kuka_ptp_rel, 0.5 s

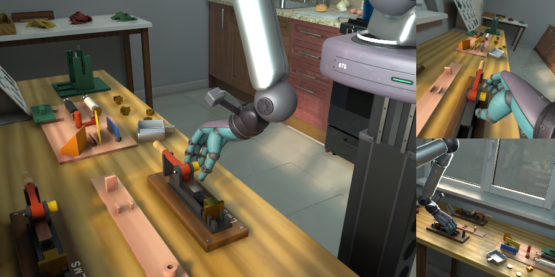R joints 33 66 18 126 53 -66 38, 383 -199 913, 43 -16 -89, -28 -96 3, 54, tips 15 12 124, 21 80 125, 3 82 126, -13 78 123, -29 77 111. Torso joints 859. Camera 820 395 1331, -56 -71 -43, -79 62 0

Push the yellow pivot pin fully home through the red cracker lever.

PTP_REL {A1 1.84, A2 -10.78, A3 1.40, A4 11.70, A5 1.17, A6 0.17, A7 1.46}
GRIP(65.7)
SET_index({index_x 0.8, index_y -4.3, index_z 0.9})
SET_little({little_x 0.7, little_y 5.4, little_z -1.3})
